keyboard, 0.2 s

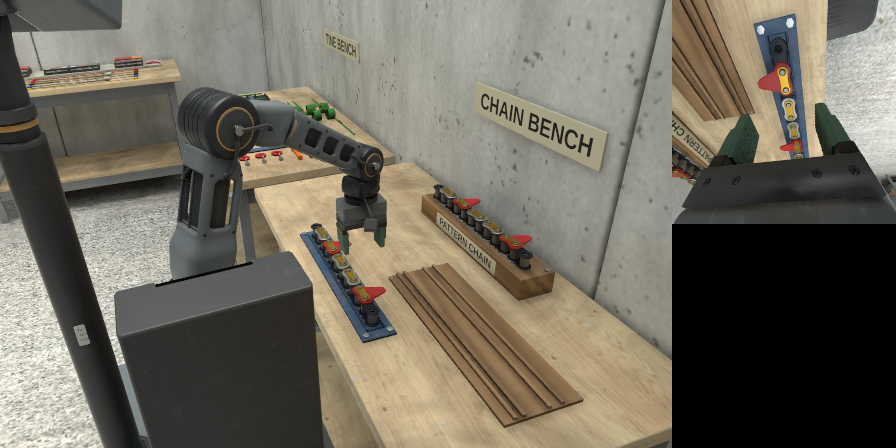R 34 581 988, 0 100 0, -95 0 -32, 70. Base. Camera 770, -2 47 88, 100 4 0

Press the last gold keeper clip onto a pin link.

esc
